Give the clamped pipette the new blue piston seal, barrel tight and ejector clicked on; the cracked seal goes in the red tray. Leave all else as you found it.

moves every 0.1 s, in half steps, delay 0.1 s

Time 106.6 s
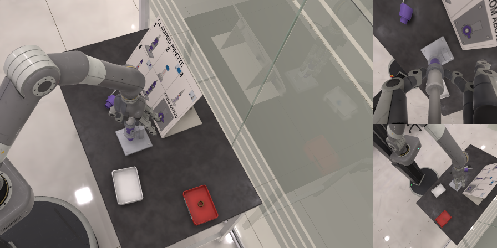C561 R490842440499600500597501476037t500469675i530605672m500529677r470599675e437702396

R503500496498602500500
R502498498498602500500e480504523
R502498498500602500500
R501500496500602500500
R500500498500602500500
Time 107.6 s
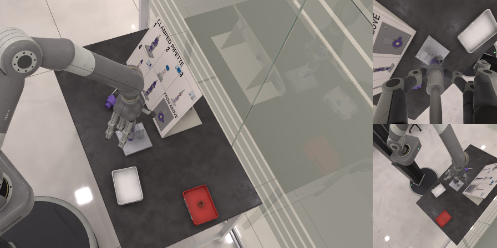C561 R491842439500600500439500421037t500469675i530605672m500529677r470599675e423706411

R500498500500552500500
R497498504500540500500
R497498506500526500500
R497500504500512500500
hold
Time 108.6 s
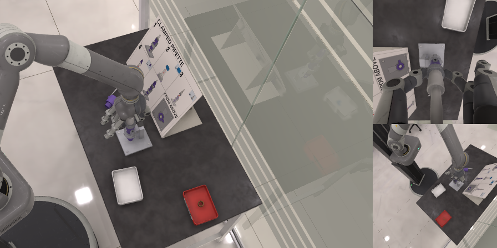C561 R491841439499600499407499463036t500470675i530605672m500530677r470599675e419709417

hold
R500500502502506500500
R500500500
R500500500
Rt500518494i500502499m500471489
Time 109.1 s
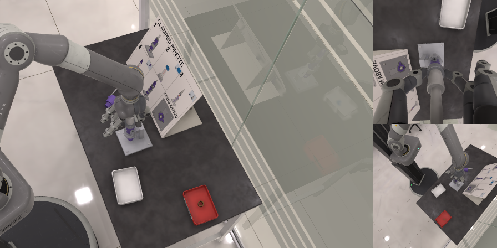C561 R491841439499600500405499468036t500470675i530605672m500530677r470599675e419709417

Rt500506498i500501499m500490497
Rt500499500i500501500m500501500
Rt500498500m500502500
Rt500497500i500499501m500503500
Rt500496500i500499501m500503500
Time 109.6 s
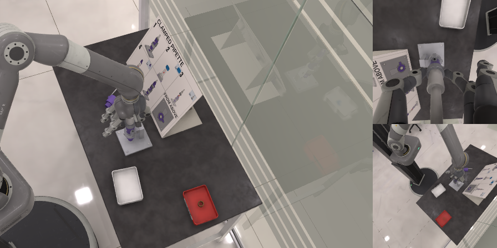C561 R491841440499600500405499469041t500468675i530606671m500532678r470599675e418709417

Rt500489500i500509494m500509500r500513492
Rt500491500i500512491m500507500r500519488
Ri500510493r500519487
Ri500511491r500512491
R500498500i500510492r500506495
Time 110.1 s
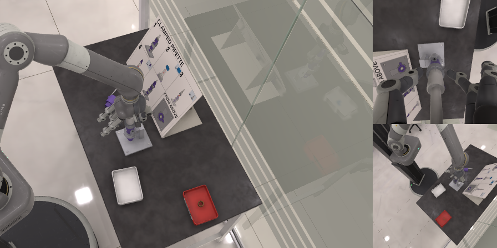C561 R491841440500600500405500470058t500459675i530614666m500540678r470616665e418709417

R500486500i500506495e484502510
R500468500t500499501i500505496e472498510
R500442502i500504496r500505496
R500418500r500504496
R500410498i500503497
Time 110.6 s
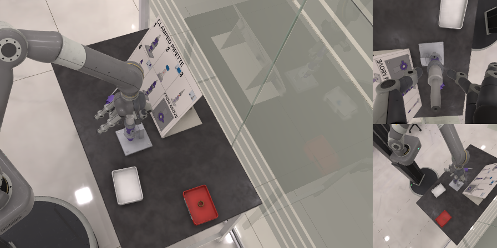C561 R491834440500600500405500470060t500457676i530622659m500540678r470621660e414707418

R498418500498498500500i500504496
R491444507500488500500
R478470513502476498500r500501499
R458498520505454497500
R441516529507432495500
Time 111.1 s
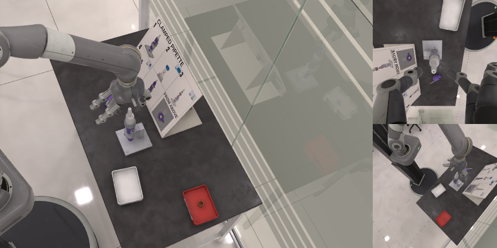C561 R488816441501600502408501461060t500457676i530622660m500540678r470624657e407698409

R432530536507420491500
R427538539508418489500
R429544539506416487500
R433546540507416483500
R439550541507418481500
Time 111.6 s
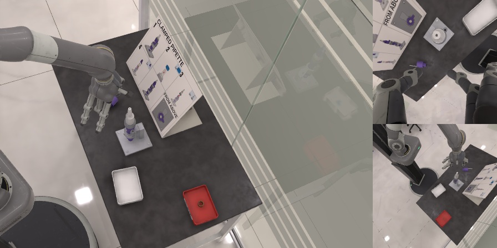C561 R470825451506599510460511409060t500457676i530622660m500540678r470625657e403693402

R445554540506420477500
R455560543504420472500
R463566545503422470500
R476576547503424466500
R491584547502428462500
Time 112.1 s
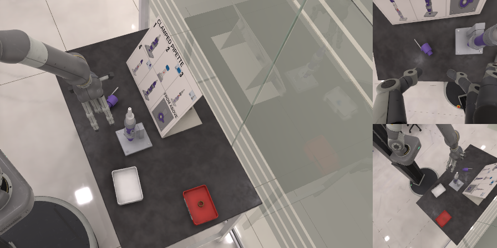C561 R456841463517596522540514409060t500457676i530622660m500540678r470625657e405695404

R505584545502440460500
R514578541502452462500
R516558529502466472500e497556558
R511536518503482482500e492538539
R507516507502494490500
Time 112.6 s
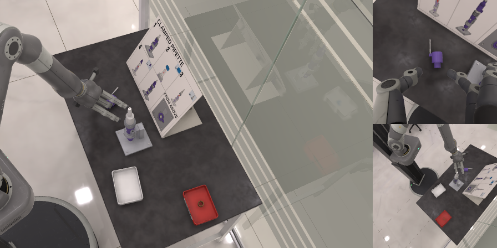C561 R457861475532588535582493444060t500457676i530622660m500540678r470625657e410709421

hold
hold
hold
hold
R506510501500498500500
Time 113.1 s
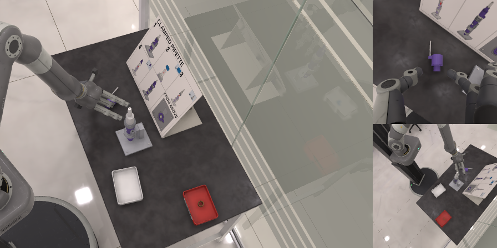C561 R458863476535586537583489446060t500457676i530622660m500540678r470625657e409712423

R512522504
R522538512
R527550518502498500500
R525552518
R522544516
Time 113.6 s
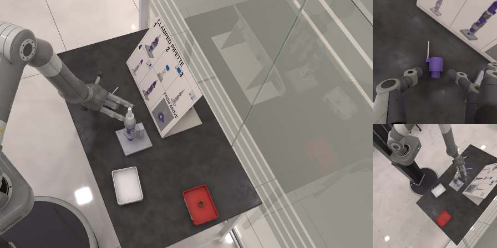C561 R463873479534586538584489447060t500457676i530622660m500540678r470625657e415719427

R512530512
R507520507t500505500i500503497m500496501
R503510505500498500500t500505500
Rt500505500m500495500
Rt500505500m500495500
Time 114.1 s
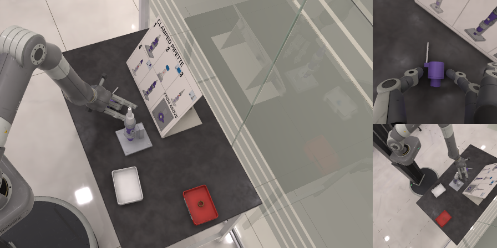C561 R465878482533586539585491448055t500460676i530621660m500537678r470625657e421726430

Rt500505500m500494500
Rt500505500m500495500
Rt500505500m500495500
Rt500505500m500494500
Rt500505500
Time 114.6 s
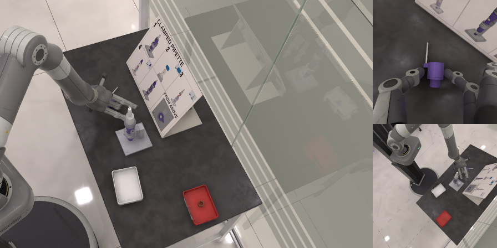C561 R466878482533586539585491448044t500463676i530621661m500530678r470625657e421726430

Rt500505500m500495500
Rt500505500m500494500
Rt500505500m500494500
Rt500504499m500493498r500499501
Rt500514496i500501499m500480492r500495504
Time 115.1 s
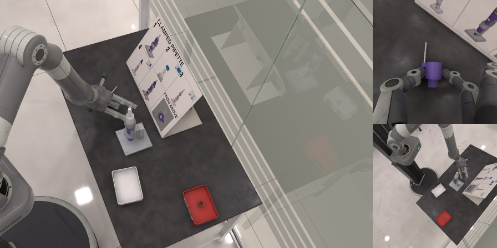C561 R466878482533586539585491448036t500466676i530621661m500525679r470625657e421726430

Rt500523492i500497502m500467484r500493506
Rt500527491i500494505m500464482r500492506
R503504494t500527491i500493505r500492506
R503492494t500526491i500495504r500492506
R503476496496500497500i500496503m500464483r500492505
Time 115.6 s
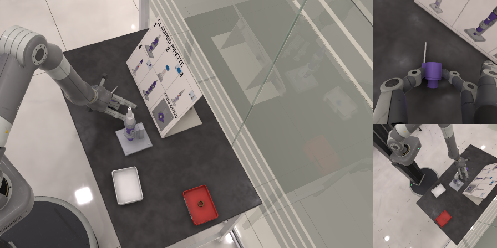C561 R466878482533586539585491448032t500468675i530612667m500523677r470615664e421726430

R503448492486490496500t500523493i500494504m500467485r500492505
R504426485475476492500t500517495i500495503m500475490r500492505
R510416477461462490500t500512497m500482494r500492505
R513414470447450488500t500515496i500498501m500478492r500492505
R515416466441444491500t500518495i500497502m500474489r500491504
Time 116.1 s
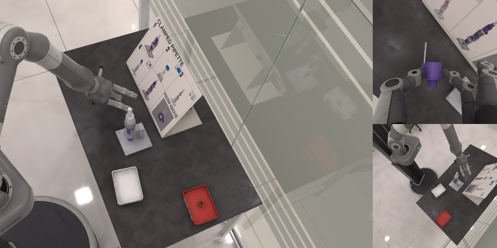C561 R468861477532591526593475472033t500467675i530606671m500523678r470603672e412714425

R518420464440442495500t500521494i500496502m500470487r500492504e495464469
R520420465441440499500t500523492i500497501m500467484e513472468
R520420463443438501500t500525491i500499500m500463482e512478474
R518420462443436505500i500498501
R521418459444436505500i500496502
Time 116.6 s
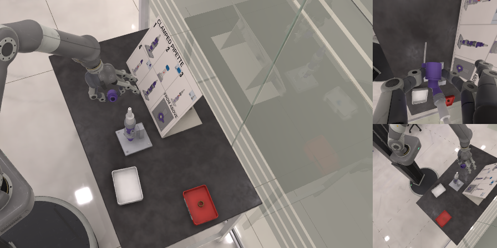C561 R472839467530595493587476543032t500468675i530602673m500523677r470595676e409704416

R523418457446434506500
R524416453448434506500
R524418451453434501500i500497501
R526422449458434495500
R526432449468438485500
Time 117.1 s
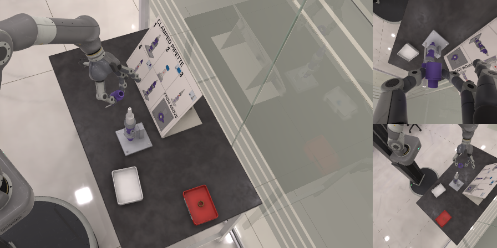C561 R479817454539588472543510590032t500468675i530597676m500523678r470594676e409698408

R528444452482446475500i500498500
R525460457495456465500
R522476465506464460500
R516490474512474463500
R513500480515480468500
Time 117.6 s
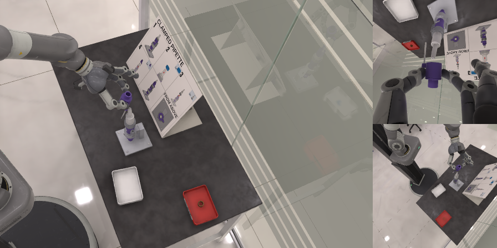C561 R486805443571569489505511599032t500468675i530594676m500523678r470594676e399688393

R511506483515482470500e467502507
R508516485512484474500e469512528
R506528489510488477500
R503546494506492487500
R500558498
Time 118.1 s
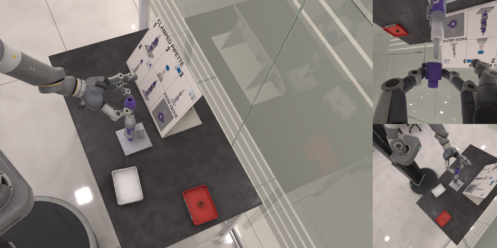C561 R489809439586551507492500600032t500468675i530594676m500523678r470594676e392689397

R498550500
R500534500
R500516498
Rt500519494i500499501m500471488r500499500
Rt500513496i500496502m500479492r500496502
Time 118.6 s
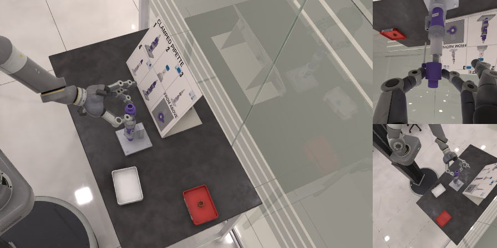C561 R489819439586550508491500600032t500468675i530594676m500523678r470594676e393696408

Rt500511497i500498502m500483494r500497501
R500500502i500499500r500499500
R499506504498504500500i500502499r500502499
R499516508498506502500
R499524508498504502500
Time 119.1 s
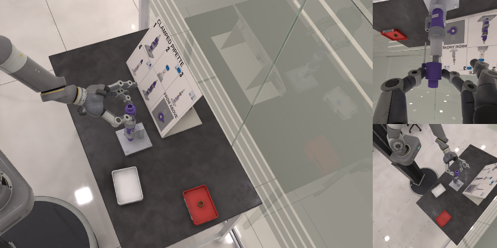C561 R489820440586550506493500600033t500468675i530592677m500524678r470592677e393696409

R500528502
R500530498
R500528500
R500522500
R500514498
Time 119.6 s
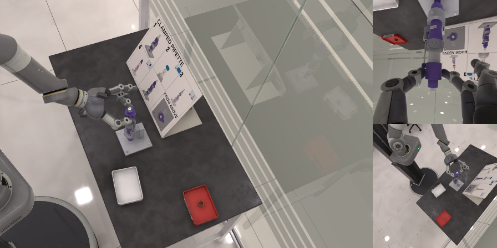C561 R489827440586551504494501600033t500468675i530593677m500524678r470593677e394702416

R500510500
R500508500
hold
hold
R500500500
R500504500
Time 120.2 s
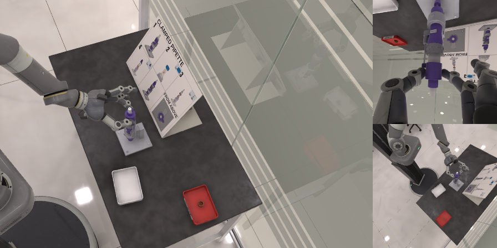C561 R489829440586551504494501600033t500468675i530593677m500524678r470593677e394704418

R500506500
R500508500
R500510500
R500510500
R500508500
